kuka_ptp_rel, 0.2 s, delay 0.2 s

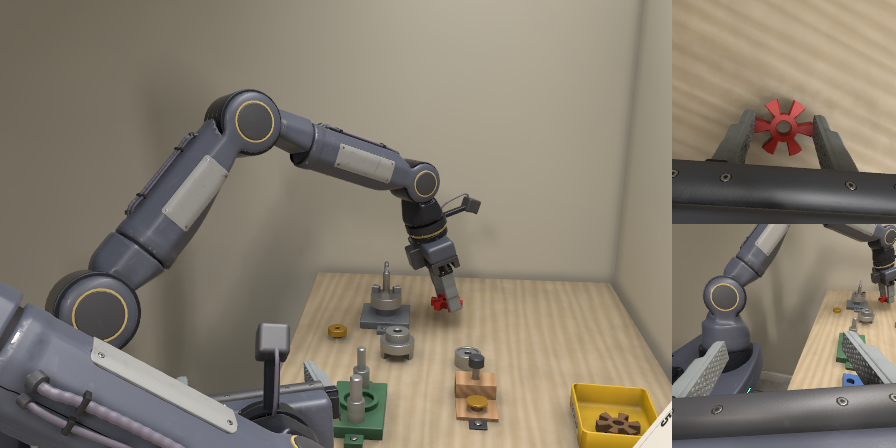R joints 20 26 20 106 47 88 53, 353 -61 203, -39 92 -12, 92 39 2, 110. L joints 36 35 -4 65 -9 51 164, 521 594 41, 29 11 -95, 37 -93 0, 54. Torso joints 444. Base. Camera 550 -707 560, -16 94 -29, 99 17 0

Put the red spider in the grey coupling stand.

L: PTP_REL {A1 1.68, A2 -4.79, A3 1.91, A4 0.59, A5 1.69, A6 4.71, A7 -8.45}
L: GRIP(47.8)
